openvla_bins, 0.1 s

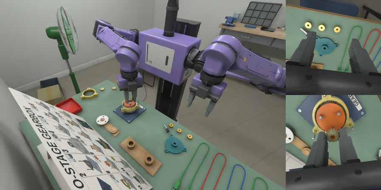R -56 18 603, -3 77 64, 95 -19 27, 23. L 207 47 499, -3 77 64, 75 44 -49, 60. Camera 501, 3 -77 -64

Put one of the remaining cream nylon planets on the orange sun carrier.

128 130 130 128 128 128 1 128 128 128 128 128 128 162
